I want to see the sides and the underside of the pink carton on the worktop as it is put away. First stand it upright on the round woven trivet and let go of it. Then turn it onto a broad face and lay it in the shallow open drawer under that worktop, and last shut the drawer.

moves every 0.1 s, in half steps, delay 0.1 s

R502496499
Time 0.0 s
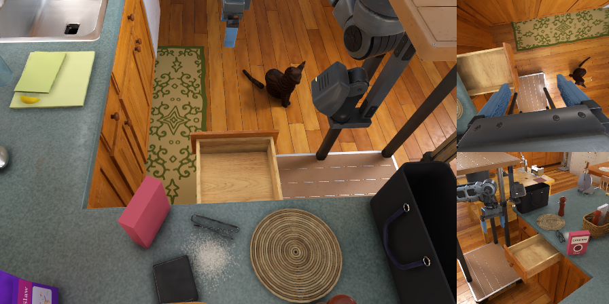C558 R503649436492599506490493599094e552605509

R496500486499496503500
R487504463494490506500
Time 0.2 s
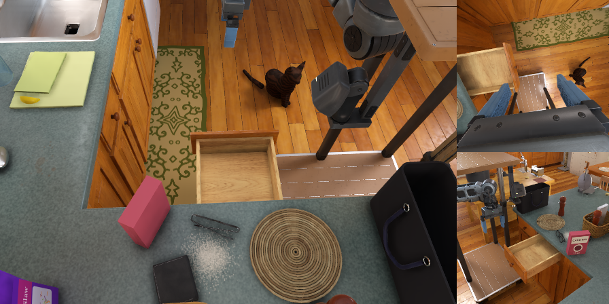C558 R502649436492599506490493599094e552605508

R479506438492482510500
R470508418489476513500e445516470
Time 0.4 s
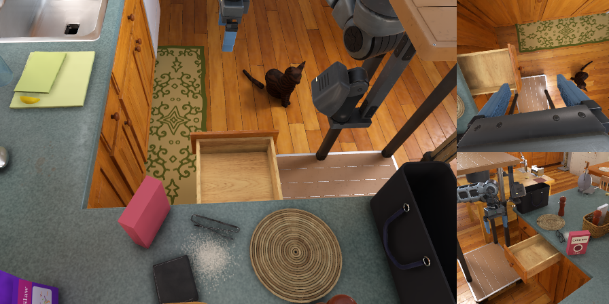C558 R499650429488599502483496598094e546608506

R465510407488472514500e440520466
R465512402486472515500e438526462
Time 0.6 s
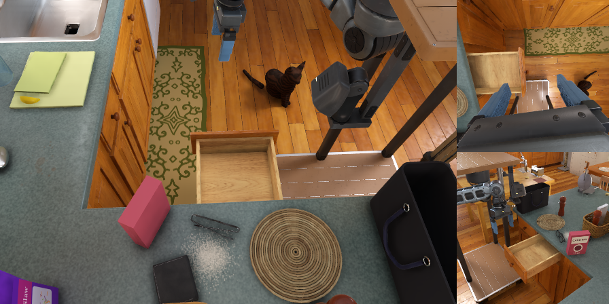C558 R496651421484599497475498597094e543608504

R465512402486472515500e440526459
R465510402486470515500
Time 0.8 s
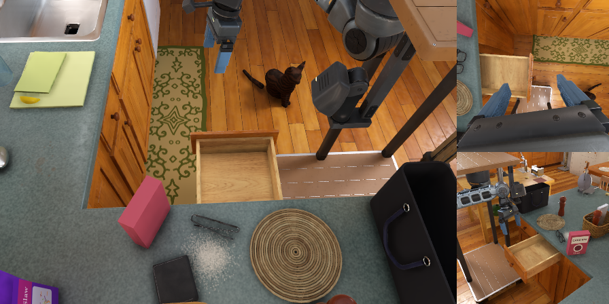C558 R492653410479597490465502594094e536611500

R463510403486472515500
R463510403486472515500
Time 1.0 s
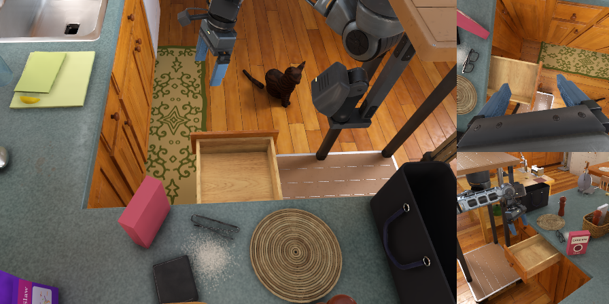C558 R487654397474595481452505588094e527616492

R465510402486470515500e451532452
R464510400486470515500e454528450
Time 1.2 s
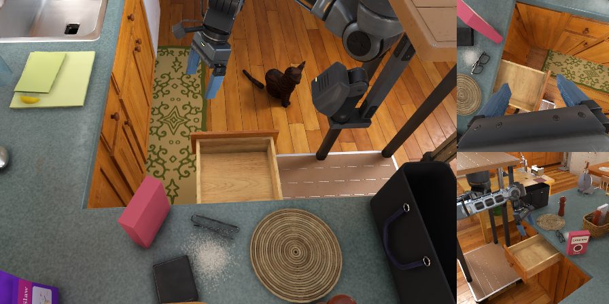C558 R484656389473593475445506583094e523618489

R464510400486472515500
R466510399486472515500
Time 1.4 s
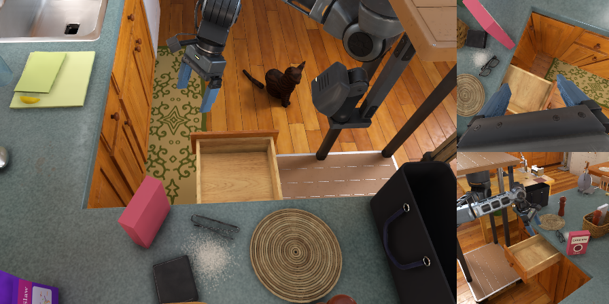C558 R480657377471590468435506576094e518621484

R468508403486470515500
R465510402484470516500e466540446
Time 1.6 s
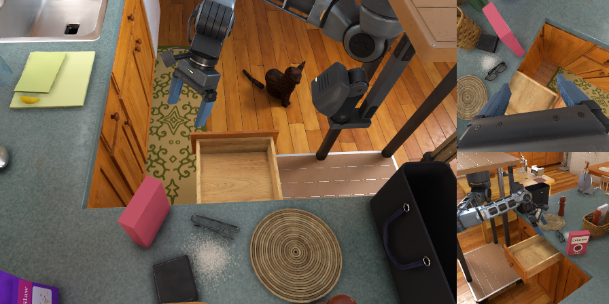C558 R476658366470587460427506568094e513625477

R466508404484472516500
R468508403486472515500
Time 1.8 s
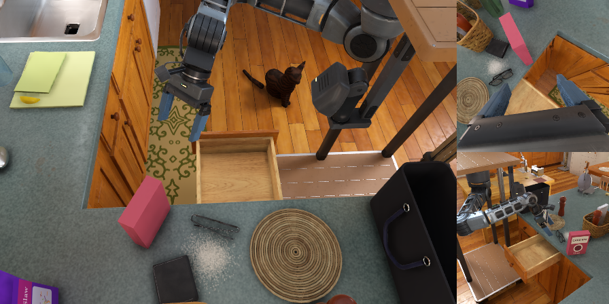C558 R473660356470582452420506559094e509629471

R469508409488474514500
R472506421488476514500
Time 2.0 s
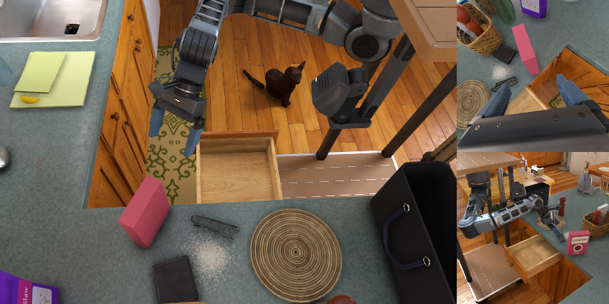C558 R469661345472578445413504550094e506634464

R479504438490482511500e485520460
R484502454492486510500
